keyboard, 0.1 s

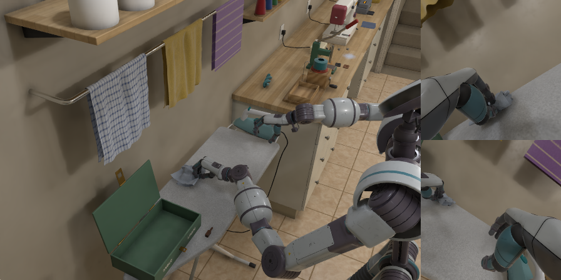R 295 1191 1685, -27 95 14, -85 -31 43, 60, tips 21 18 153, 30 98 155, 5 98 154. L -32 1284 1495, -57 77 30, 68 64 -36, 0, tips 22 -43 152, 31 -60 153, 7 -56 152. Base. Camera 2210, 1 59 81, 100 -2 0

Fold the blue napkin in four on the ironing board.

L> d5 f3 s3
